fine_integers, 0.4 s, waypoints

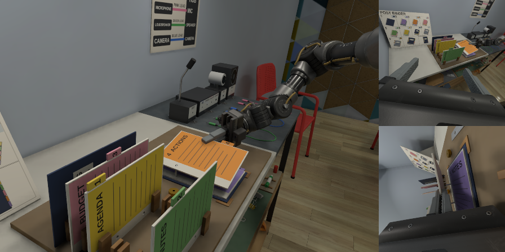R 502 -280 82, 67 71 -22, -7 -24 -97, 4. L 357 377 308, 62 -70 -37, -77 -64 -7, 110. Base. Camera 448 435 419, 14 -91 -38, -98 -19 9
50227,-27985,8165,-17428,5798,-6149,358,35656,37720,30773,20562,-10164,14456,11000,0,0,0

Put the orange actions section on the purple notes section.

50241,-27996,7053,-17415,5812,-6146,0,35652,37730,30771,20561,-10166,14458,11000,-2,-1,4
